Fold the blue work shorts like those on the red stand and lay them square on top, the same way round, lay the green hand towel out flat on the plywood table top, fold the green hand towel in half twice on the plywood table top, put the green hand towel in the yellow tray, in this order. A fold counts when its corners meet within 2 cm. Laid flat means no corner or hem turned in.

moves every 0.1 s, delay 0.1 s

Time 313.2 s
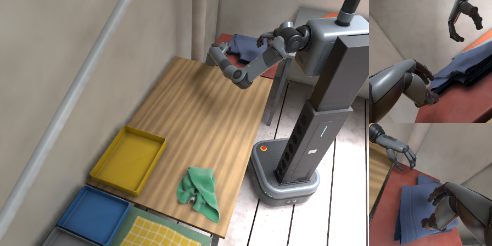C549 R630776654496600505438493579046t517515624i526578625m506578624r485578621e737741625 L574789661534574558462567436036t516480624i526427625m506427625r485426621e575744541

L506496514495499503500
L506497514495499503500
L506497514495499503500
L507498514495499503500
L507498514496499503500
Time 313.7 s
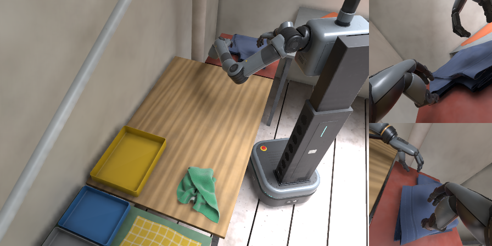C549 R630776654496600505438493579046t517515624i526578625m506578624r485578621e737741625 L577788668529581551460558429036t516480624i526427625m506427625r485426621e569739546

L507499514496499502500
L507500514496500502500
L507500514497500502500e493490515
L507500514497499502500e493490514
L506500514497499502500
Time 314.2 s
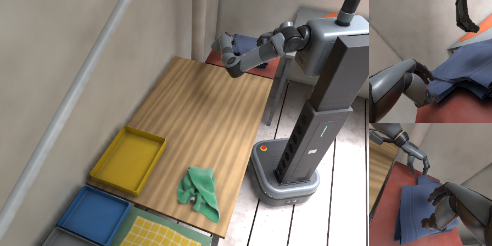C549 R630776654496600505438493579046t517515624i526578625m506578624r485578621e737741625 L581788676525586545458551425036t516480624i526427625m506427625r485426621e566734553

L507501514497499502500
L507501514497499502500
L507501513496499502500
L507502513496499502500
L507503513496499502500
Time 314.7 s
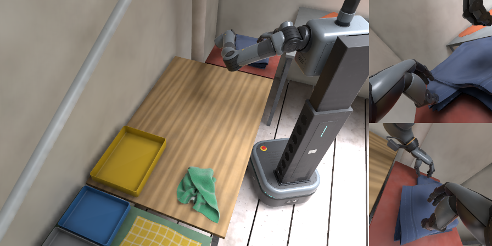C549 R630776654496600505438493579046t517515624i526578625m506578624r485578621e737741625 L584789683521589539458545421036t516480624i526427625m506427625r485426621e564731561

L506505510495499503500
L504507507495499503500
L502507504
L501506501
hold
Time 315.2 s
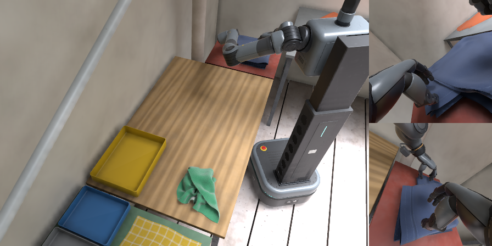C549 R630776654496600505439493579046t517515624i526578625m506578624r485578621e737741625 L587792688517593533457537418036t516480624i526427625m506427625r485426621e564729568

L500501499
hold
L500500500
hold
L500501500
L500502500
L500502500
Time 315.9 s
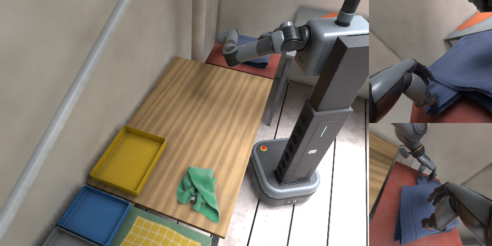C549 R630776654496600505438493579046t517515624i526578625m506578624r485578621e737741625 L587793687517593533457537418036t516480624i526427625m506427625r485426621e565730568

L500502500
hold
L500502500
hold
L500502500
hold
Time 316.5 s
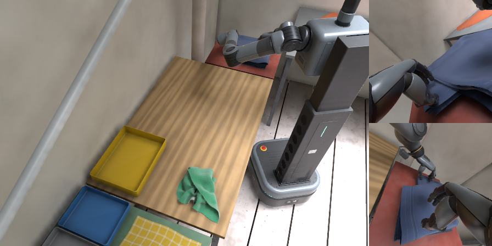C549 R630776654496600505438493579046t517515624i526578625m506578624r485578621e737741625 L587794687517593533457537418036t517479623i526427625m506427625r485426621e565730569

hold
Lt500501500
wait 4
L500499500
L501497500t501502500
L501494501
L502492503t500501500
R500500499 L503494507t499499500
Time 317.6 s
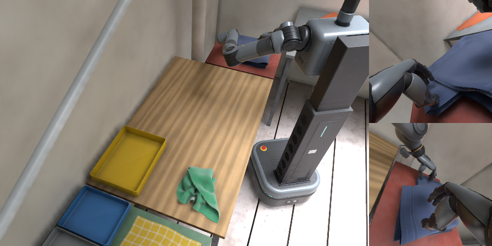C549 R630776654496600505438493579046t517515624i526578625m506578624r485578621e737741625 L587792688517593533457537418037t517481623i526427625m506427625r485426621e565730568

L504498510
L504501510t500499500
L503502508
L501504504
L501504501
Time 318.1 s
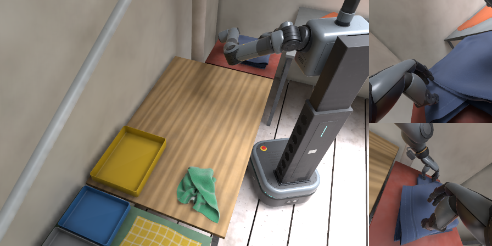C549 R630776654496600505439493579046t517515624i526578625m506578624r485578621e737741625 L589792692517593533457537418036t517480623i526427625m506427625r485426621e566731572

L500503500
hold
L500500500
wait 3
L500501500
L500502500
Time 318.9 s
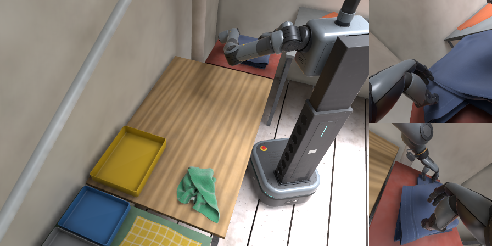C549 R630776654496600505438493579046t517515624i526578625m506578624r485578621e737741625 L589793692517593533457537418036t517480623i526427625m506427625r485426621e567731573

L500502500
L500502500
L500503500
hold
Lt499502501
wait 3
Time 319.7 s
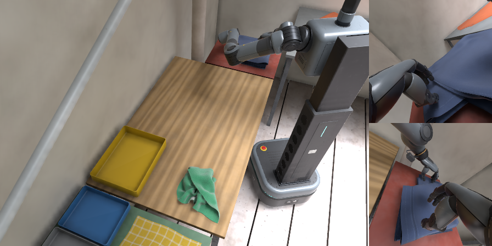C549 R630776654496600505438493579046t517515624i526578625m506578624r485578621e737741625 L589794692517593533457537418035t517479624i526427625m506427625r485426621e567732573

L500502500t499503500
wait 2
Lt499503500
hold
Lt499503500
hold
L500500500
L500499500
L500498500t500503501
L501496501501499500500
L501493503t500502500
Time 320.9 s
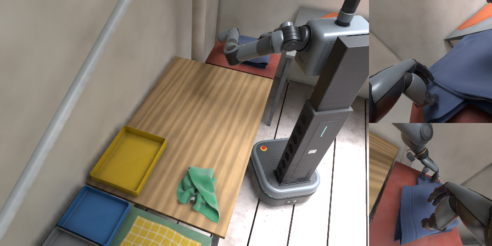C549 R630776654496600505439493579046t517515624i526578625m506578624r485578621e737741625 L589793692517593533457537418037t516481624i526427625m506427625r485426621e567731573

L502493506t500500499
L504496511t500498500
L505501512500500499500t500498500
L504502510
L502503506
